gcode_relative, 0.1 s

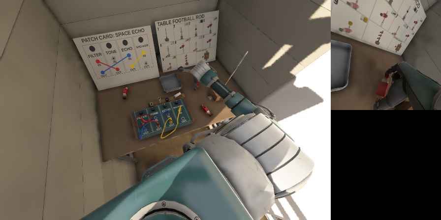R 452 -472 783, -8 -9 -99, 66 -75 1, 63, tips 15 -7 124, 15 97 126, 7 45 63, -10 43 56, -22 42 51. Head -30 63. Camera 107 -37 1397, 39 -22 -89, -50 -87 0

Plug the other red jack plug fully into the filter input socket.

G91 G1 X-0.7 Y-0.7 Z-0.7 A-2.4 B2.2 C1.6 S48.0
